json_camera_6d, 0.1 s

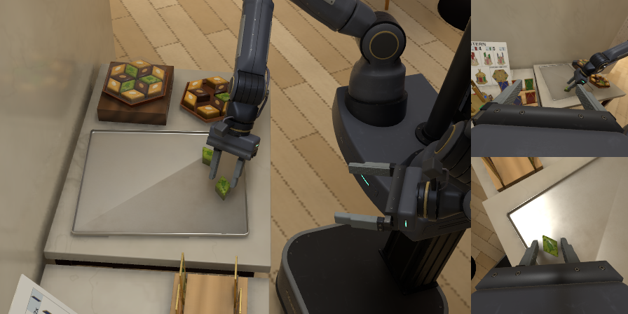R -28 49 1385, -24 90 37, -90 -35 26, 45. L 203 63 1049, -92 -7 39, 33 -70 64, 110. Base. Camera 1104, 6 -68 -73
{"right": {"position": [-0.028, 0.049, 1.385], "rotation": [-0.361, 0.267, -0.894, -0.900, -0.351, 0.259], "gripper": 0.045}, "left": {"position": [0.203, 0.063, 1.049], "rotation": [-0.226, -0.715, -0.661, 0.327, -0.695, 0.640], "gripper": 0.110}, "base": [0.000, 0.000, 0.000]}

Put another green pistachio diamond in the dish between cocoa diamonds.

{"right": {"position": [-0.029, 0.056, 1.393], "rotation": [-0.360, 0.265, -0.894, -0.900, -0.353, 0.258], "gripper": 0.042}, "left": {"position": [0.203, 0.063, 1.049], "rotation": [-0.226, -0.716, -0.661, 0.327, -0.695, 0.640], "gripper": 0.110}, "base": [0.000, 0.000, 0.000]}
